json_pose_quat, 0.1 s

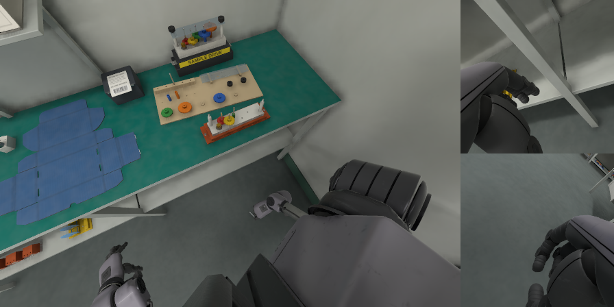R 66 -164 340, 0 0 -100, 29 96 0, 5, tips 15 32 109, 22 60 109, 5 44 74, -11 40 66, -27 38 60. L 381 347 615, 0 0 -100, -100 0 0, 96, tips 15 12 123, 26 -105 124, 5 -106 125, -16 -106 122, -40 -102 103. Base. Camera 198 -42 1339, 24 -27 -93, -74 -67 0
{"right": {"position": [0.066, -0.164, 0.340], "rotation": [0.000, -0.148, -0.989, -0.002], "gripper": 0.005, "thumb": [0.015, 0.032, 0.109], "index": [0.022, 0.060, 0.109], "middle": [0.005, 0.044, 0.074], "ring": [-0.011, 0.040, 0.066], "little": [-0.027, 0.038, 0.060]}, "left": {"position": [0.381, 0.347, 0.615], "rotation": [0.001, -0.707, 0.707, 0.000], "gripper": 0.096, "thumb": [0.015, 0.012, 0.123], "index": [0.026, -0.105, 0.124], "middle": [0.005, -0.106, 0.125], "ring": [-0.016, -0.106, 0.122], "little": [-0.040, -0.102, 0.103]}, "base": [0.000, 0.000, 0.000]}

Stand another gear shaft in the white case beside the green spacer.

{"right": {"position": [0.066, -0.164, 0.331], "middle": [0.005, 0.044, 0.073], "ring": [-0.012, 0.040, 0.065]}, "left": {"position": [0.381, 0.347, 0.606]}}
